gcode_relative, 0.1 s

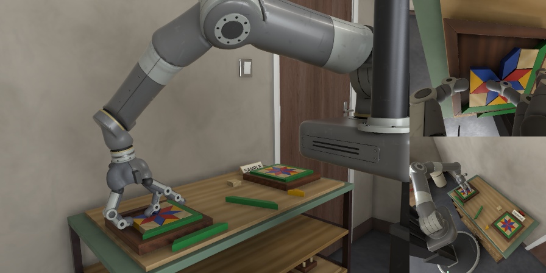R 390 502 851, 4 -16 -99, 25 -96 16, 34, tips 0 -30 158, 30 121 160, 0 27 160, -30 122 159. Base. Camera -400 635 1182, 91 -39 -14, -40 -92 -5

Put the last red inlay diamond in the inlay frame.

G91 G1 X0.0 Y0.0 Z0.0 A0.0 B0.0 C0.0 S34.0
